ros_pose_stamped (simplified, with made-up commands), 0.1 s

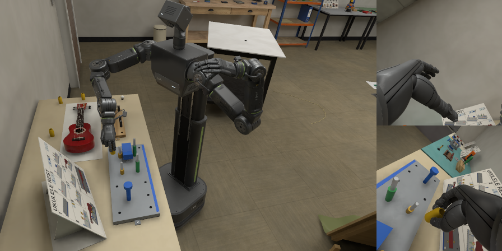R 537 79 990, -1 -1 -100, 58 82 -1, 14, tips 12 25 104, 21 51 105, 5 52 105, -8 35 47, -18 35 43. L 312 383 1432, 56 -63 -53, -67 4 -75, 81, tips 13 10 103, 18 -89 104, 3 -90 105, -11 -90 102, -24 -88 86. Base. Camera 1039 948 1844, -62 -52 -58, -69 72 9
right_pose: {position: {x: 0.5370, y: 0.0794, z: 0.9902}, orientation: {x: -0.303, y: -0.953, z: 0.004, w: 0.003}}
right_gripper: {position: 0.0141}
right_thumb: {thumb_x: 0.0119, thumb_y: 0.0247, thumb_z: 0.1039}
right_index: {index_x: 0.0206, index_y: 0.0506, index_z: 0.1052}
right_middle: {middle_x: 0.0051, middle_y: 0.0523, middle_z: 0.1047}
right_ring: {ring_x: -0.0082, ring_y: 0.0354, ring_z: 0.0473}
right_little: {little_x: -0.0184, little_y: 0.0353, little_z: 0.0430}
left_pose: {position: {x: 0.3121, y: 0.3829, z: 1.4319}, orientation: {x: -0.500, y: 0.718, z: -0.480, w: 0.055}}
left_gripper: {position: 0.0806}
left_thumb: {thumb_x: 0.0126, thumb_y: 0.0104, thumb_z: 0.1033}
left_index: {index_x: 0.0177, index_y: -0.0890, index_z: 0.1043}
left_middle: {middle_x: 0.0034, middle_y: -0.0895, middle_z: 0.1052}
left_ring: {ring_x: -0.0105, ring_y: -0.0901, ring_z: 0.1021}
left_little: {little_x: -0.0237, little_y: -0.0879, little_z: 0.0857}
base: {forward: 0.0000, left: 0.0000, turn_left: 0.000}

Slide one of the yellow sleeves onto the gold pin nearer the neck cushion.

right_pose: {position: {x: 0.5258, y: 0.1195, z: 0.9804}, orientation: {x: -0.269, y: -0.963, z: 0.001, w: 0.002}}
right_gripper: {position: 0.0004}
right_thumb: {thumb_x: 0.0145, thumb_y: 0.0429, thumb_z: 0.0978}
right_index: {index_x: 0.0184, index_y: 0.0401, index_z: 0.1013}
right_middle: {middle_x: 0.0053, middle_y: 0.0433, middle_z: 0.1006}
right_ring: {ring_x: -0.0082, ring_y: 0.0355, ring_z: 0.0471}
right_little: {little_x: -0.0181, little_y: 0.0354, little_z: 0.0431}
left_pose: {position: {x: 0.3120, y: 0.3832, z: 1.4318}, orientation: {x: -0.500, y: 0.718, z: -0.480, w: 0.055}}
base: {forward: 0.0002, left: 0.0001, turn_left: 0.000}
